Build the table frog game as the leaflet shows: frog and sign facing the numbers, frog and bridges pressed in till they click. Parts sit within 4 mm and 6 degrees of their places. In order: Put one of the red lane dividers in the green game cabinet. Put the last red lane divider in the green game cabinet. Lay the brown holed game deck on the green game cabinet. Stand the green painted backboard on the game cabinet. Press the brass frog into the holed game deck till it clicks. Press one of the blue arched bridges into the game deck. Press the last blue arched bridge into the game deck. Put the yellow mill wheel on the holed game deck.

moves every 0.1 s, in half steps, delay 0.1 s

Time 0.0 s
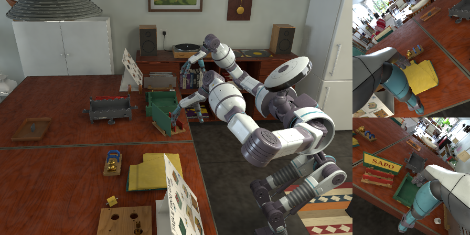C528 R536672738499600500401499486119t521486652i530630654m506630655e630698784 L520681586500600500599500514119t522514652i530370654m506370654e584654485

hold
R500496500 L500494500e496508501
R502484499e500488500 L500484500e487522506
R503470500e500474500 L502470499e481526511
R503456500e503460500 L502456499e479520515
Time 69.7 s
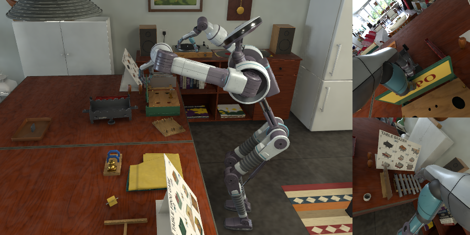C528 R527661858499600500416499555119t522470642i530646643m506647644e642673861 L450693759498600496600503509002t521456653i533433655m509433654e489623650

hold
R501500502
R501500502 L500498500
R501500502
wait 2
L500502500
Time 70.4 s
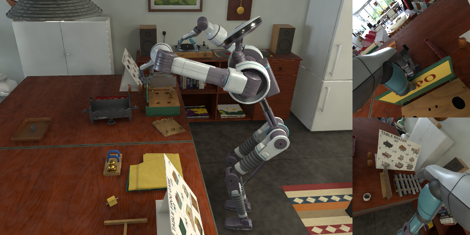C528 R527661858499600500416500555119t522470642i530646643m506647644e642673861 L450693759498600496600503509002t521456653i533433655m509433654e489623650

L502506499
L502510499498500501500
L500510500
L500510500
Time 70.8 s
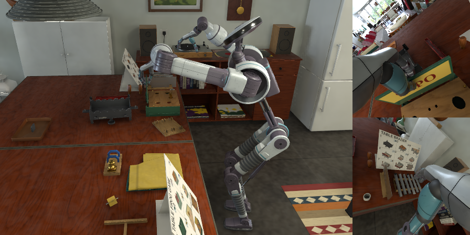C528 R527661858499600500416500555119t522470642i530646643m506647644e642673861 L450694759497600495600503509002t521456653i533433655m509433654e489623650

L500510500
L500510500
L500510500
L501510502
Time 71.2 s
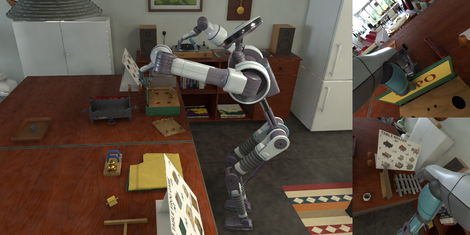C528 R527661858499600500416500555119t522470642i530646643m506647644e642673861 L450697759497600495600503509002t521456653i533433655m509433654e488625650

L501510504
L501510504501500502500
L500510500
L500510497503498500500
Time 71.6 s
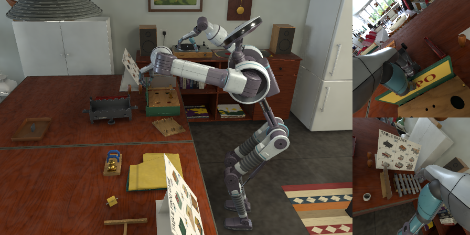C528 R527661858499600500416500555119t522470642i530646643m506647644e642673861 L450699759496600496599504509002t521456653i533433655m509433654e488626651

L499510496503498500500e499502493
L500510494504500502500e499498490
L500510494
L502510496503500500500
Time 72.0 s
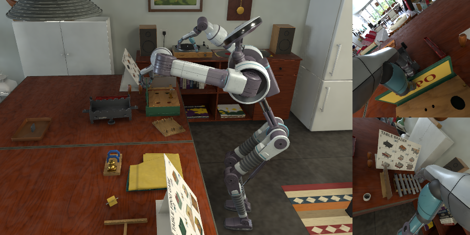C528 R527661858499600500416500555119t522470642i530646643m506647644e642673861 L450702758496600498599505510002t521456653i533433655m509433654e488627650

L502512496504500499500
L500510497
L499510496
L500510497
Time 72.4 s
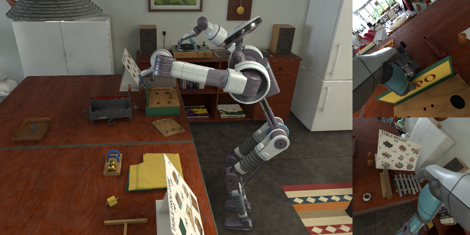C528 R527661858499600500416500555119t522470642i530646643m506647644e642673861 L450704758496600500599504510002t521456653i533433655m509433654e487629648

L502510499
L500510500
L500510500
L500512500
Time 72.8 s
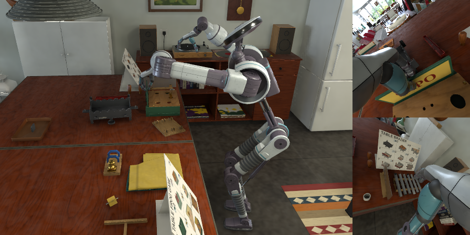C528 R527661858499600500416500555119t522470642i530646643m506647644e642673861 L450706758496600500599504510002t521456653i533433655m509433654e487630647

L500512500
L500508500
L500498500
hold
hold
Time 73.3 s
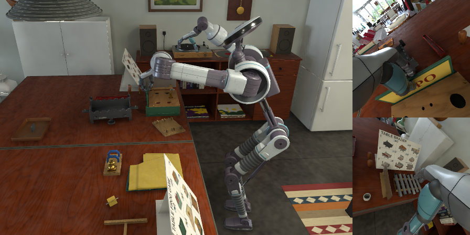C528 R527661858499600500416499555119t522470642i530646643m506647644e642673861 L450708758496600500599504510002t521456653i533433655m509433654e487631648

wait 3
Lt504477492
L500500500t502489497i499506498m500505498
Lt500501500i500499500m500500501
Lm500499500
Li500499500
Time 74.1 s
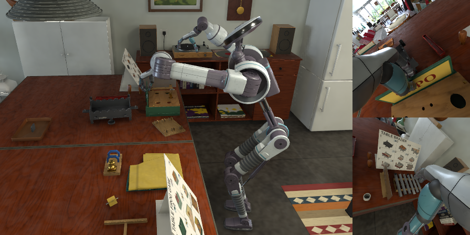C528 R527661858499600500416500555119t522470642i530646643m506647644e642673861 L450708758496600500599504510004t522457653i533432655m509432655e487631648

Lt500500499i500499500m500499499
Lt500501500i500499500m500498500
Lt500505500i500494500m500494500
Lt500508500i500490500m500490500
Lt500506500m500492500
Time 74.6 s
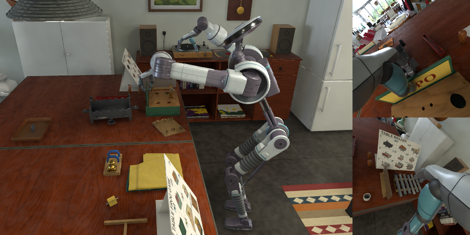C528 R527661858499600500416500555119t522470642i530646643m506647644e642673861 L450708758496600500599504510010t521459653i533430655m509429655e487631648

Lt500502500
Lt500499500
hold
L500494500
L500482500
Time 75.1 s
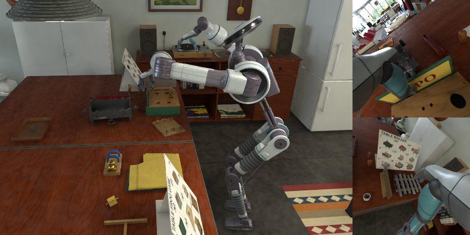C528 R527661858499600500416500555119t522470642i530646643m506647644e642673861 L450708758496600500599504510023t521464653i533421655m509421655e487631648

L500468500
L500458500
L502460499
L500466500e504478499
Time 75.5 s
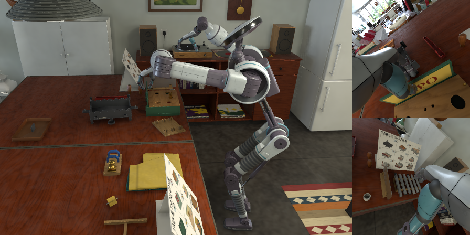C528 R527661858499600500416500555119t522470642i530646643m506647644e642673861 L450702758496600500599504510023t521464653i533421655m509421655e487629647

L500478500
hold
hold
hold
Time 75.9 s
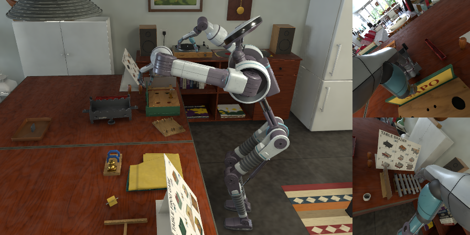C528 R527661858499600500416500555119t522470642i530646643m506647644e643673860 L450697757496600500599504510023t521464653i533421655m509421655e488626647

L499498498i500499500m500499500
L497488487t500504501i500496500m500495500
L495478470t500507501i500492500m500492500
L490472443t500510500i500490500m500490500
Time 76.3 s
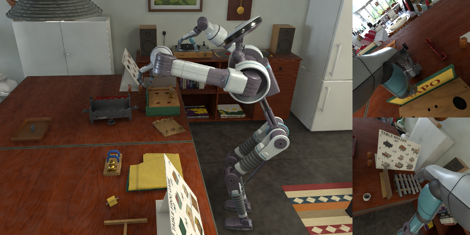C528 R527661858499600500416500555119t522470642i530646643m506647644e643673861 L450696756496600500599504510027t521466653i533418655m509418655e488626646

L487470417t500511500i500489500m500489500e505480417
L481468392502500499500t500512500i500489500m500489500e510480392
L480466378t500512500i500489500m500489500e516480378
L477470369t500511500i500490500m500490500e523486373
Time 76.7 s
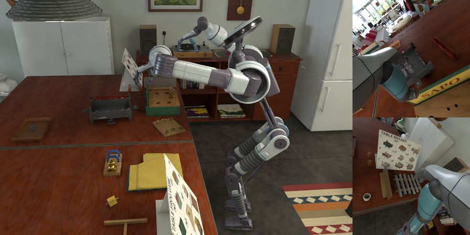C528 R527661858499600500416500555119t522470642i530646643m506647644e643673861 L448691741496600500599504510051t521477653i533406655m509406655e489622630

L478470366e529488375
L478474366e535494375
L478474366e541500378
L476476365e546504382
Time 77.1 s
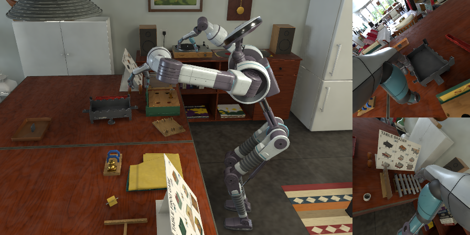C528 R527661858499600500416499555119t522470642i530646643m506647644e643673861 L444685714496600501599504510071t521487653i533397655m509396655e495620604

L476482365e551508385
L476488365500500497500e557512388
L476494365e561516393
L476496365
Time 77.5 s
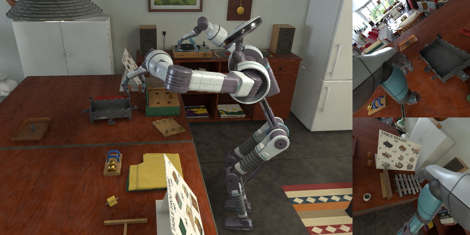C528 R527661858499600500416499555119t522470642i530646643m506647644e643673861 L439681683497600501599503510071t521488653i533396655m509396655e506622580

L478502364
L478512364499500498500e566530411
L476516365e569528417
L476518365e570530425
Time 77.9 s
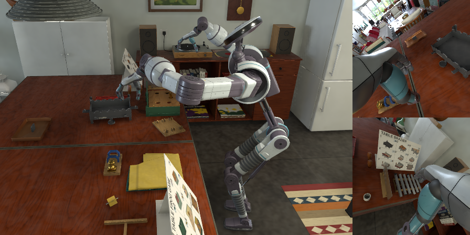C528 R527661858499600500416499555119t522470642i530646643m506647644e643673861 L435682659498600501600502510071t521488653i533396655m509396655e519627560

L478526366e569534430
L479532368e567536437
L477534369e562534447
L477540369499498498500e559534452
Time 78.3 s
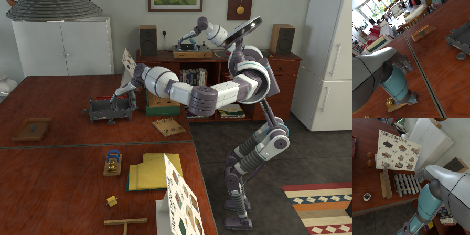C528 R527661858499600500416499555119t522470642i530646643m506647644e642673861 L430687629498600501600502509071t521488653i533396655m509396655e533634545

L479544371e559528458
L479546374500500500500e557524462
L479550374
L480550375500500500500
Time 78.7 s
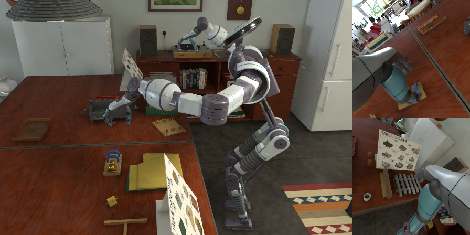C528 R527661858499600500416500555119t522470642i530646643m506647644e642673861 L426697602499600501600501510071t521488653i533396655m509396655e545640537

L480558375
L479564381
L480568388e525516486
L486568407e516510491
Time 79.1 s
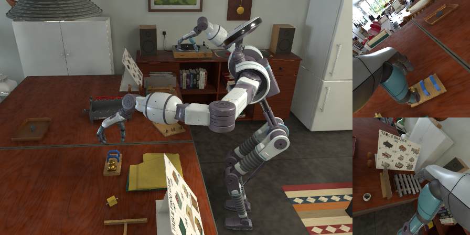C528 R527661858499600500416499555119t522470642i530646643m506647644e642673861 L422709577500600501600500509071t521488653i533396655m509396655e553646532

L488564428
L495558457
L496542480
L499524493
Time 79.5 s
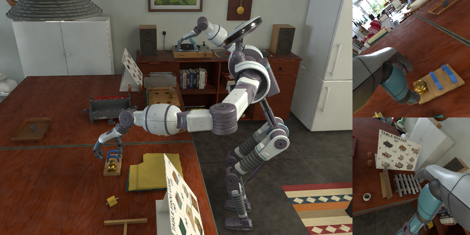C528 R527661858499600500416499555119t522470642i530646643m506647644e643673861 L421721564500600501600500510071t521488653i533396655m509396655e555648531

hold
hold
hold
L501516502t500495500i500503500m500504500
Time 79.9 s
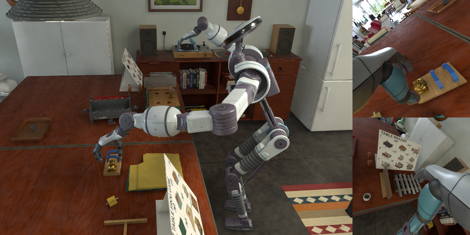C528 R527661858499600500416500555119t522470642i530646643m506647644e642673861 L421723564499600501600501510071t521488653i533396655m509396655e555649531

L503532503499500498500t500493500i500504500m500505500
L503546503i500504500m500505500
L501550502t500496500i500505500m500505500
L503546500t500497500i500505500m500505500
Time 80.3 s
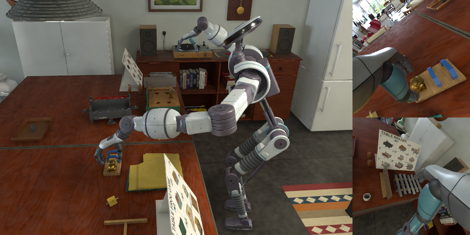C528 R527661858499600500416500555119t522470642i530646643m506647644e642673861 L421729564500600500600500510061t521482653i533400655m509401655e554650532

L500536500t500497500i500505500m500505500
L500520500t500496500i500505500m500505500
Lt500496500i500506500m500505500
Lt500496500i500506500m500505500
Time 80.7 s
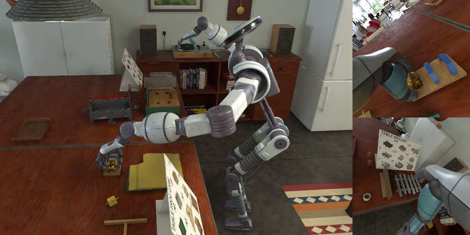C528 R527661858499600500416500555119t522470642i530646643m506647644e642673861 L421736564500600500600500510050t521478654i533407655m509408655e552651532

Lt500496500i500506500m500505500
Lt500496500i500506500m500505500
Lt500495500i500506500m500505500
Lt500495500i500501500m500501500
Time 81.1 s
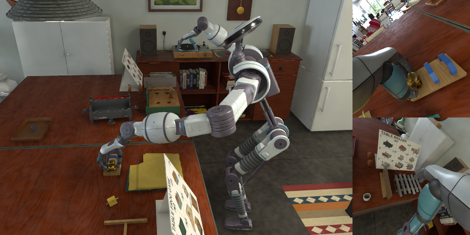C528 R527661858499600500416500555119t522470642i530646643m506647644e642673861 L421736564500600500600500510039t521473654i533414655m509413655e552651532

Lt500494499i500505499m500503499
Lt502479495i499512497m500510497
Lt503466489i498519494m499517493
Lt504462486i497521493m499519492
Lt504461486i497522493m499520492
Lt506461487
hold
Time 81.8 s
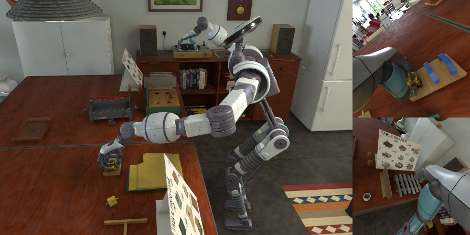C528 R527661858499600500416500555119t522470642i530646643m506647644e642673861 L421736564500600500600500510034t521470653i533416655m509416654e553651532

hold
Lm499519493
Lt504461486
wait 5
L500484500
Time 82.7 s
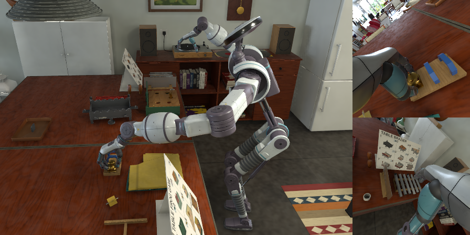C528 R527661858499600500416500555119t522470642i530646643m506647644e642673861 L421736564500600500600500510034t522470653i533416655m509416654e552651532

L500464500
L500442500e509484495
L500430500
L500436500
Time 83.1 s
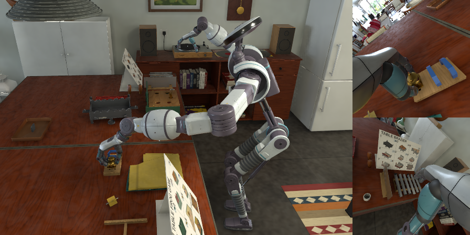C528 R527661858499600500416500555119t522470642i530646643m506647644e642673861 L421728564500600500600500510034t522470653i533416655m509416654e554650532

L501454502
L501478502
hold
hold
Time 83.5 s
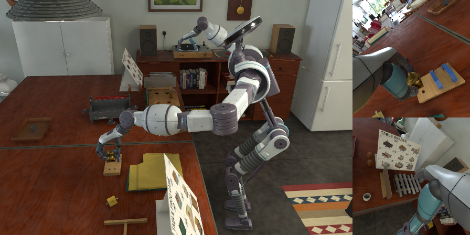C528 R527661858499600500416500555119t522470642i530646643m506647644e643673861 L421720564500600500600500510034t522470653i533416655m509416654e555648531

hold
L503480503
L509462511500504500500
L528446529500508500500
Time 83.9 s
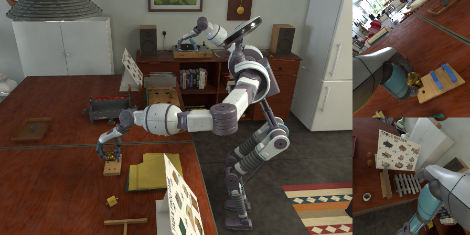C528 R527661858499600500416500555119t522470642i530646643m506647644e643673861 L421718565500600500600500510034t522470653i533416655m509416654e555648531

L547444549500514500500
L568450573500520500500
L582460590502524499500
L590474602502526499500
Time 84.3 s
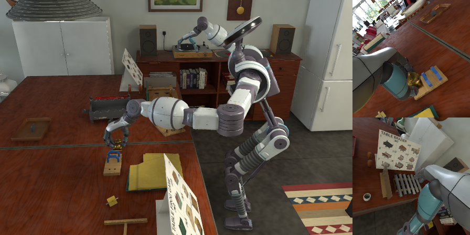C528 R527661858499600500416500555119t522470642i530646643m506647644e642673861 L432708576499600500600501498034t522470653i533416655m509416654e561648528

L591482603502528499500
L594490604500528497500
L594494604500528497500
L594498607502528499500
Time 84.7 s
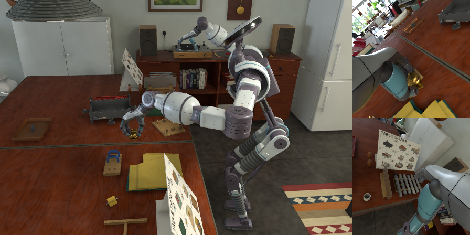C528 R527661858499600500416500555119t522470642i530646643m506647644e642673861 L450705597499600499598501480034t522470653i533416655m509416654e569649526

L592500608503530497500
L587500610502530496500
Re498500501 L582500614500530497500e481490506
L574502621502530499500e464484513
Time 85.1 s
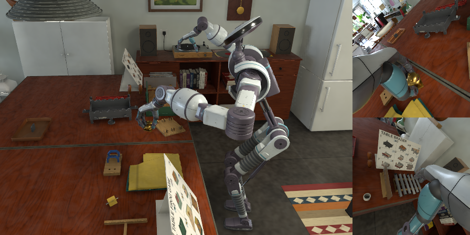C528 R527661858499600500416500555119t522470642i530646643m506647644e642673861 L468705619500600499592500460034t522470653i533416655m509416654e571650525

L571498632502532499500
L563498638500534497500
L548500633502532496500
L536502635503532497500e400472552
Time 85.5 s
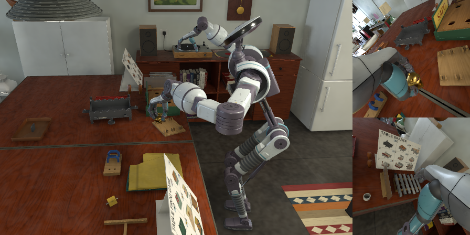C528 R527661858500600500416500555119t522470642i530646643m506647644e642673861 L481705645500600499581500441034t522470653i533416655m509416654e561646529

L525500637502532499500e387464565
L516498639502532499500e382466575
L508498641502532499500e380470590
L496498640503530500500e385472599
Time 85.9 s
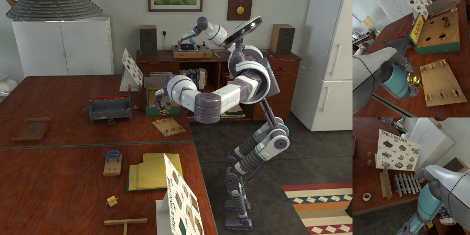C528 R527661858500600500416500555119t522470642i530646643m506647644e642673861 L485705672501600499566499425034t522470653i533416655m509416654e538640541

L486498641503530500500e388476609
L477498639503528500500e396482615
L471500638503528500500e404488622
L464500636503528500500e414494624
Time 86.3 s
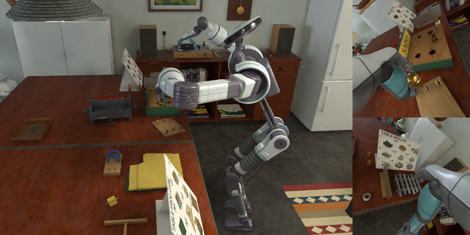C528 R527661858500600500416500555119t522470642i530646643m506647644e642673861 L482705700501600499549499413034t522470653i533416655m509416654e515635563

L461498636503528500500e422498625
L461500636503526500500e432502627
L461502636501526502500e439510631
L461506633501526502500e448520629
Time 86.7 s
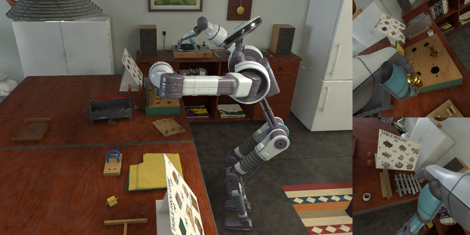C528 R527661858500600500416500555119t522470642i530646643m506647644e642673861 L474705728501600499531499405034t522470653i533416655m509416654e498634588

L463512629503526500500e456530624
L464514615503524500500e467530612
L471520596501520502500
L479524565503512503500
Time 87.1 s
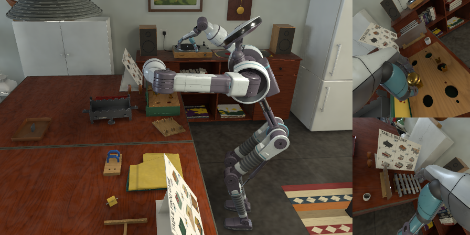C528 R527661858500600500416500555119t522470642i530646643m506647644e642673861 L467708753502600499513498401034t522470653i533416655m509416654e489638614

L487526537503506503500
L493516514
L497504503
L499498498
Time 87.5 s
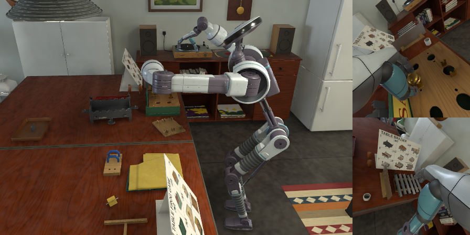C528 R527661858500600500416500555119t522470642i530646643m506647644e642673861 L465712760501600499509499400034t522470653i533416655m509416654e486643624

hold
hold
L500504500
L502508499
L503510497
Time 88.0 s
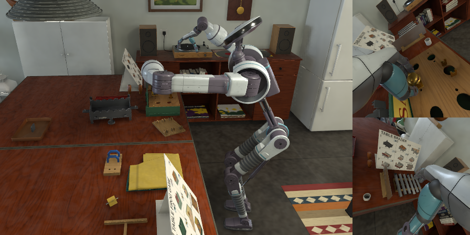C528 R527661858499600500416500555119t522470642i530646643m506647644e643673861 L465713760500600500509500400034t522470653i533416655m509416654e486644624

L502510499497500500500
L502510499
L500510500
L502510499e500500500
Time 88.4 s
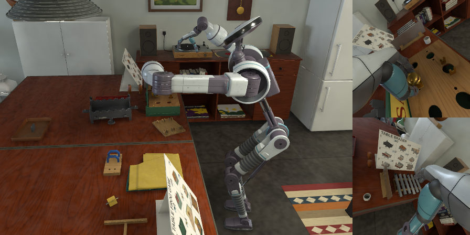C528 R527661858499600500416500555119t522470642i530646643m506647644e643673861 L465715760500600498509498400034t522470653i533416655m509416654e486645625

L502510499
L500510500
L500510500
L500510500
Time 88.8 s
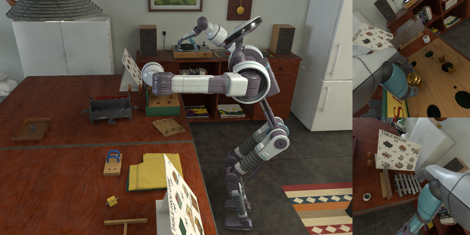C528 R527661858499600500416500555119t522470642i530646643m506647644e643673861 L465718759500600498509498400034t522470653i533416655m509416654e486645625

L500508500
L500506500
L500498500
hold
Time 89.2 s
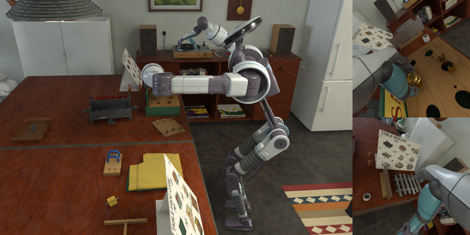C528 R527661858499600500416499555119t522470642i530646643m506647644e643673861 L465719759500600499509498400034t522470653i533416655m509416654e486646625

hold
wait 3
L500504500
L500508500
L500512500
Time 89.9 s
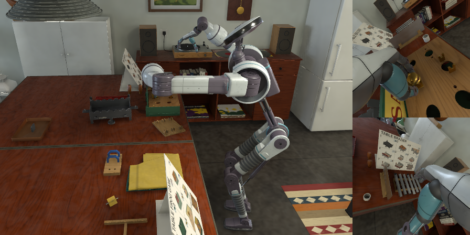C528 R527661858499600500416499555119t522470642i530646643m506647644e643673861 L465719759500600498509498400034t522470653i533416655m509416654e486647625

L499518498
L499520498
L499524498
L500526500
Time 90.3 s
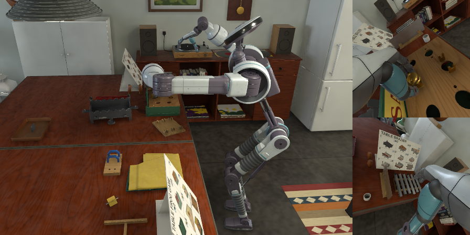C528 R528661858499600500416499555119t522470642i530646643m506647644e643673861 L465719759500600499509499400034t522470653i533416655m509416654e486647625

L500526500
L499526498
L499524498
L499518498
L499510498
L499504498
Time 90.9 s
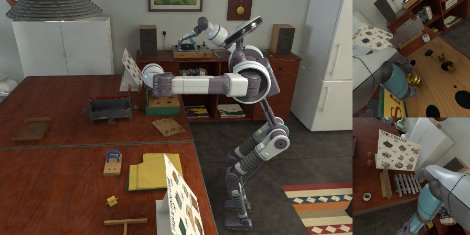C528 R528661858499600500416499555119t522470642i530646643m506647644e643673861 L465719760500600499509499400034t522471653i533416654m509417654e486647625

L499500498
L499498498
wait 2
L500500500t503480495i499511497m500510497
Lt500501500i500501500m500501500
Li500499500m500499500
